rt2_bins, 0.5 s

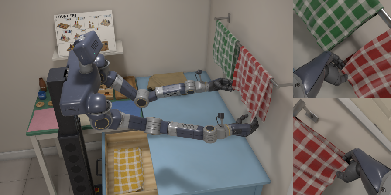R 821 -243 1156, 71 71 0, 71 -71 0, 25, tips 15 28 125, 21 66 125, 4 69 125, -12 64 122, -28 68 109. L 825 26 1172, 71 -70 0, -70 -71 0, 26, tips 15 -25 124, 21 -66 126, 4 -66 125, -13 -66 122, -28 -67 109. Base. Camera 195 -1352 2117, 8 82 -57, 99 -13 -4

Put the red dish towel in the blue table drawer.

0 132 125 128 128 128 128 236 128 134 128 128 122 128 128 123 128 128 121 128 128 122 128 132 131 128 128 128 128 234 128 123 128 128 135 128 128 134 128 128 136 128 128 135 128 128 128 128
